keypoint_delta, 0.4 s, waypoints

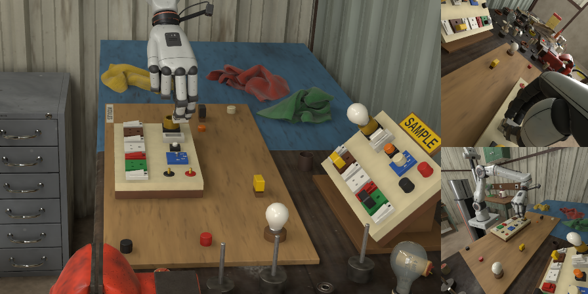R -56 631 1602, 2 100 1, 26 1 -97, 9, tips 22 52 176, 34 82 177, 9 82 178, -14 61 80, -31 59 72. Base. Camera 755, 2 41 91, 100 -6 0

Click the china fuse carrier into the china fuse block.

R487518480502500489494499505t502518494i498493497m499491496r500500500l501500500 B500500500
